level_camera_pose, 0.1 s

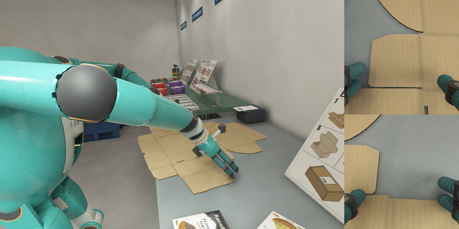R 143 370 591, 52 81 27, 38 7 -92, 86, tips 0 -52 146, 12 51 147, -12 52 147. L 20 369 985, 58 81 10, 28 -8 -96, 88, tips 0 52 146, 12 -50 147, -12 -57 147. Base. Camera 1197, -3 29 96, 100 9 0
R536593398552581527538507408086t500500500i500500500m500500500 L505592496558581510528492404088t500500500i500500500m500500500 B500500500

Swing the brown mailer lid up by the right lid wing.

R532593391550583526534508406088t500500499m500502500 L504593491557582507526491404085t500501501m500508501
